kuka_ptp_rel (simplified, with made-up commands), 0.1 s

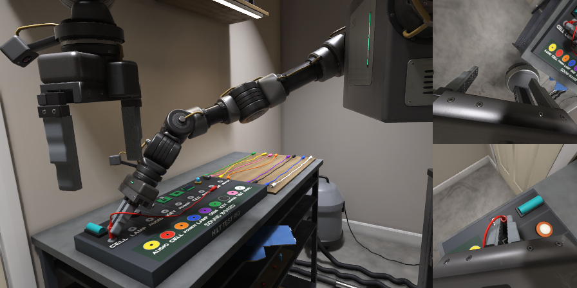R joints 63 -13 -75 37 -37 -19 64, 666 168 66, 41 50 -76, 78 -63 0, 11. L joints -49 134 40 108 -65 21 144, 488 399 286, 0 0 -100, 0 -100 0, 110. Torso joints 755. Base. Camera 276 676 364, 26 -95 -19, -97 -25 -5

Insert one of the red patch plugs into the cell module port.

R: PTP_REL {A1 -0.02, A2 -0.18, A3 -0.03, A4 -0.52, A5 0.12, A6 0.28, A7 -0.21}
R: GRIP(0.4)
L: PTP_REL {A1 -0.04, A2 0.06, A3 0.00, A4 -0.10, A5 0.01, A6 0.04, A7 -0.03}
